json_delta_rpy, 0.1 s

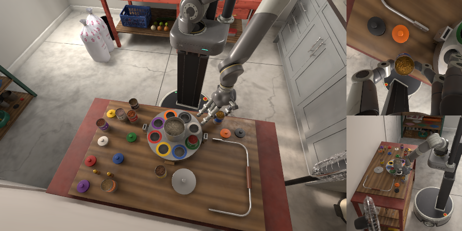R 391 254 99, 18 11 -98, 53 -85 0, 42, tips 0 -34 175, 30 113 167, 0 31 177, -30 113 167. Base. Camera 872 148 834, -48 -16 -87, -29 96 -2

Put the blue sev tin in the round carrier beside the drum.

{"arm": {"position": {"x": 12.5, "y": -7.5, "z": 12.2}, "rotation": {"roll": 0.0, "pitch": 0.0, "yaw": -0.5}, "grip": 0.18, "index": {"index_x": 0.0, "index_y": -1.1, "index_z": 0.9}, "ring": {"ring_x": 0.0, "ring_y": -1.5, "ring_z": 0.2}}}
